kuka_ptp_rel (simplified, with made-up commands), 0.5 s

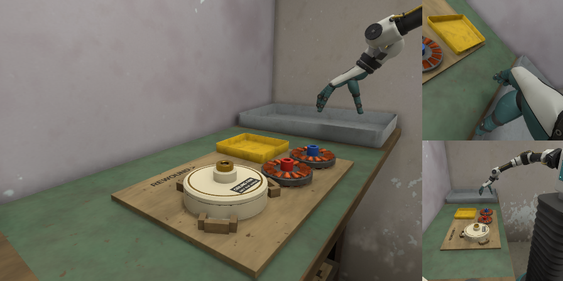R joints -26 88 74 117 -30 -32, 365 -665 130, 0 0 -100, 100 0 0, 96, tips 15 -12 123, 21 106 124, 4 106 125, -13 107 122, -28 104 102. Torso joints 455. Base. Camera 328 296 295, 45 -85 -29, -89 -46 -3

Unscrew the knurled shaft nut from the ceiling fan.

PTP_REL {A1 -0.85, A2 0.89, A3 1.11, A4 -0.50, A5 0.93, A6 1.59}
SET_base({forward 13.0, left 21.6, turn_left 0.21})
